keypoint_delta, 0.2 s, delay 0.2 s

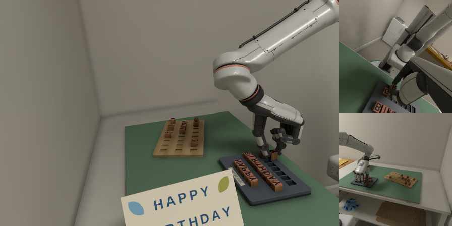R 277 375 648, 3 100 0, 99 -3 17, 6, tips 20 45 177, 22 82 178, 9 61 102, -14 57 91, -30 56 82. Base. Camera 431, -3 34 94, 100 9 0

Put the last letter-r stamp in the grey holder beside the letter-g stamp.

R501472492493498511482500509t502509497i501491497m500500494r500500494l501502495 B500500500
